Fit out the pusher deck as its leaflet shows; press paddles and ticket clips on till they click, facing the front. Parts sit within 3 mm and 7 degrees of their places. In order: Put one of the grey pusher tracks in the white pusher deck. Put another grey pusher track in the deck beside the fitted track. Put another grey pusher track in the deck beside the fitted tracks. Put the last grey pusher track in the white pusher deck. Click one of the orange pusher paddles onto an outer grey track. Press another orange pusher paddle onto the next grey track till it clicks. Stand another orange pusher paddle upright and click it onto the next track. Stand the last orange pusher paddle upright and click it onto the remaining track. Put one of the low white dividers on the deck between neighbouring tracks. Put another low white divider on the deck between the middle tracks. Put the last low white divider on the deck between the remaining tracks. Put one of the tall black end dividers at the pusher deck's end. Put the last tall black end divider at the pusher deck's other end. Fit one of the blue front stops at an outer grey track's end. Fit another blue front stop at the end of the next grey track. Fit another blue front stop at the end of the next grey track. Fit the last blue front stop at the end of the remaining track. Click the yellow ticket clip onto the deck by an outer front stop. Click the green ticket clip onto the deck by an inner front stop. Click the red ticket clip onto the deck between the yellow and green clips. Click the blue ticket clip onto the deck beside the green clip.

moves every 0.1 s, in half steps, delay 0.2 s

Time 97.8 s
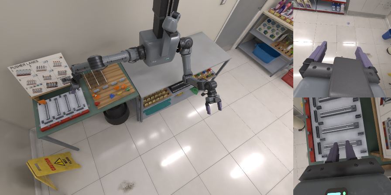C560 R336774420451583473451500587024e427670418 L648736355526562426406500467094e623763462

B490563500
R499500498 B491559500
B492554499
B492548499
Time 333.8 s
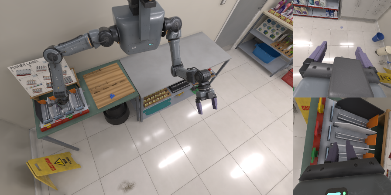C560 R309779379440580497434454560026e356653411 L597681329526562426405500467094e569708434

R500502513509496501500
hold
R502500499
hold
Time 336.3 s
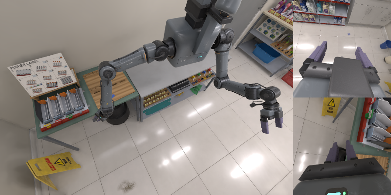C560 R400779350439579499432449553026e446653380 L688681300526562426406500467094e658708405

hold
hold
hold
hold
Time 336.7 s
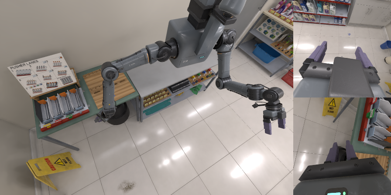C560 R400779350439579499432449553026e447653380 L688681300526562426406500467094e659708405

hold
hold
R502500512507496502500
R505502524516494503500
R508504533520490504500
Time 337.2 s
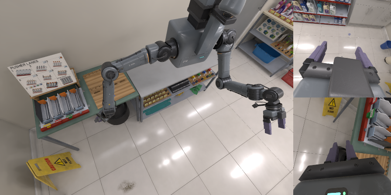C560 R400779350439579500432448552026e447653380 L689681300526562426406500466094e660708405

R508504539525486505500
R509504548528484504500
R509506548530484503500
R509506548533484504500
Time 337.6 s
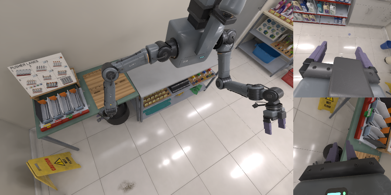C560 R402780358436577507430438536026e448655380 L689681300526562426406500466094e660708405

R509506550532484503500
R511504549532486503500
R509504548532486503500
R510506545534486500500
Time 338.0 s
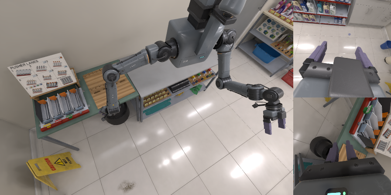C560 R404781369433572517429431510026e449659379 L689681300526562426406500466094e660708405

R509504548533486498540
R509504548533486498540
R509504548533488498540
R510504545532488496540
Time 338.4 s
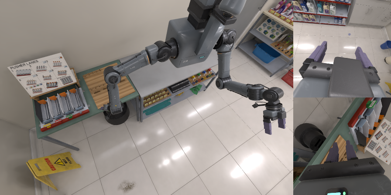C560 R406782380431567527429432485026e450663379 L689681300526562426406500466094e660708405

R510504545532488496540
R510504547532490496526
R510506547534490496500
R509504548534490494500
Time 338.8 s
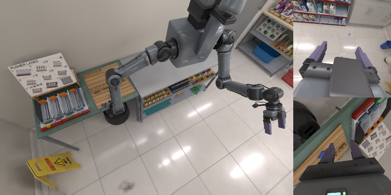C560 R409783390429560537429441461063e452669378 L689681300526562426406500466094e660708405

R510504547534490494500
R510504545534490494500
R510506545533492492500
R510504545533494492500
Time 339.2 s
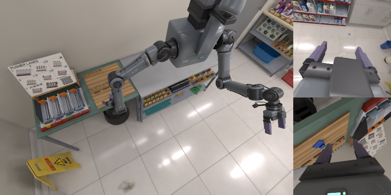C560 R411784401428552546431457442068e455675378 L689681300526562426406500466094e660708405

R510504547532494490500
R510506547532492490500
R511506549532494490500
R513510557530496489500
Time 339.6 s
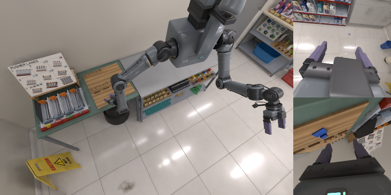C560 R413785411429545554432478430068e458682379 L689681300526562426406500466094e660708405

R513514561526496490500
R510522547515498495500
R506530525
R502522508500500500500
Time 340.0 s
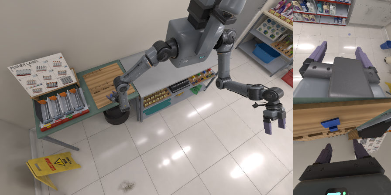C560 R416788424430538561434499425068e462690382 L689681300526562426406500466094e660708405

hold
hold
hold
R498516501
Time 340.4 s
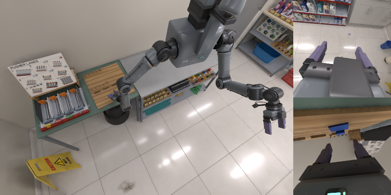C560 R416791426430537561434500425068e464692382 L689681300526562426406500466094e660708405

R496534501502500499500
R499540503
R500538500
R500528500
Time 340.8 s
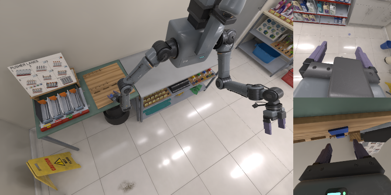C560 R416796426430537561434500425068e469699384 L689681300526562426406500466094e660708405

R500520500
R500512500
R500504500
hold
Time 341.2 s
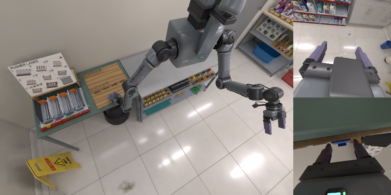C560 R416802426430537561434501425068e474704386 L689681300526562426406500466094e660708405

R499500498500498500460
R500500500500498500460
R500500500500500500460
R500500500500500500460
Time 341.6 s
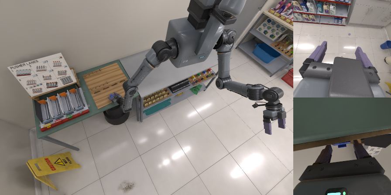C560 R415802426430537561435500424068e474704386 L689681300526562426406500466094e660708405

R500500500500500500460
R500500500500500500490
R500500500500500500490
R500500500500500500490
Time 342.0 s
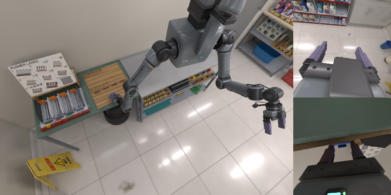C560 R415802426430537561435500424051e474704386 L689681300526562426406500466094e660708405

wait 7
R498500501
hold
hold
hold
R501478496
R502458487497500499500
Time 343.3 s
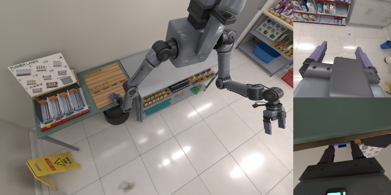C560 R415802426430537561435500424051e474704386 L689681300526562426406500466094e660708405

R503454468487500493500
R509462455477500488500
R512474452472500486500
R511482455470498484500
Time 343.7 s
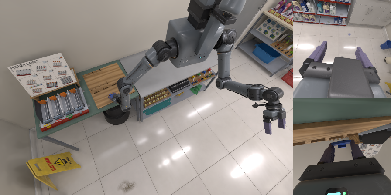C560 R417793420431546556435496424051e461688381 L689681300526562426406500466094e660708405

R510484457469498482500
R510486457469500482500
R512486457469502480500
R514486456471500480500
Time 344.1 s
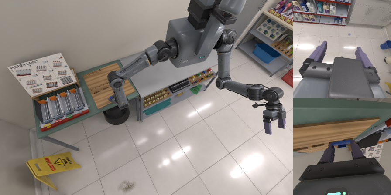C560 R419789410438566543435487425051e451669381 L689681300526562426406500466094e660708405

R512486457471500480500
R512486457471502480500
R513486454471502480500
R513486454470502478500
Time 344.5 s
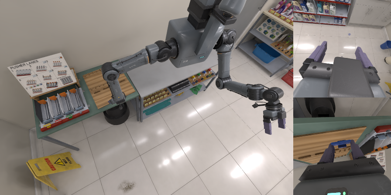C560 R422786400449582526432480430051e446653382 L689681300526562426406500466094e660708405

R514486456470502478500
R513484454472502477500
R513484454472504477500
R513484454472504477500
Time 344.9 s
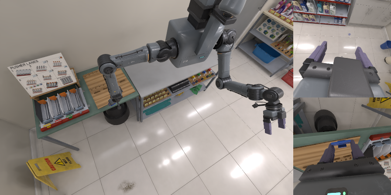C560 R425783390464593508427477436051e445641384 L689681300526562426406500466094e660708405

R513484454472502477500
R515484453473502475500
R513484454473504475500
R513484454473504475500
